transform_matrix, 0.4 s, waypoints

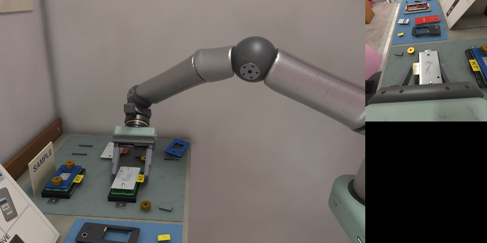R 671 -46 907, 0 74 -67, 100 0 -1, 73. Base. Camera 523 627 1337, 2 -92 -38, -100 -4 4
matrix: 0.005 1.000 -0.003 0.671 0.670 -0.001 0.743 -0.046 0.743 -0.006 -0.670 0.907; gripper: 0.073
base: 0.000 0.000 0.000

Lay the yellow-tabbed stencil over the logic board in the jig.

matrix: 0.000 1.000 -0.007 0.671 0.669 0.005 0.743 -0.046 0.743 -0.004 -0.669 0.901; gripper: 0.063
base: 0.000 0.001 0.000
